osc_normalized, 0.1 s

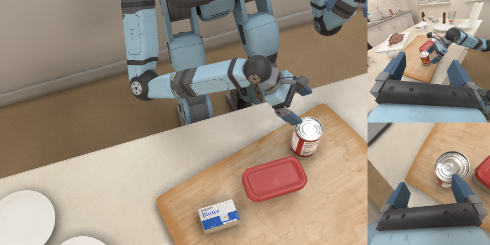R 605 30 1056, 48 59 -64, 78 -63 0, 94. L 457 200 1244, 63 -76 -14, -75 -57 -33, 94. Camera 1203 -408 2192, -50 9 -86, 28 96 -7

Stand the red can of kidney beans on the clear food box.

[0.011, -0.048, 0.038, 0.000, 0.000, -0.028, -1.00, 0.000, 0.000, 0.000, 0.000, 0.000, 0.000, -1.00]
